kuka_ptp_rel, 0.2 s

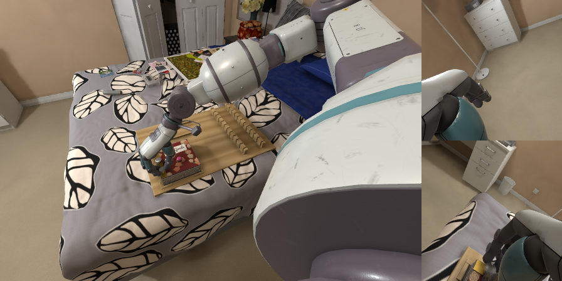R joints -22 101 28 122 99 -31 -28, 549 -333 770, -2 -1 -100, 54 84 -2, 11, tips 21 42 152, 34 75 154, 9 72 154. L joints 90 44 -23 105 49 -103 27, 789 338 1073, 0 0 -100, -100 0 0, 119, tips 22 14 152, 30 -130 154, 6 -130 154. Torso joints 354. Base. Head -60 45. Camera 200 -70 1306, 35 -61 -71, -87 -50 0

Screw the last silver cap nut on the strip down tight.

R: PTP_REL {A1 1.76, A2 -1.80, A3 -1.73, A4 3.05, A5 -17.10, A6 0.34, A7 22.96}
R: GRIP(0.0)
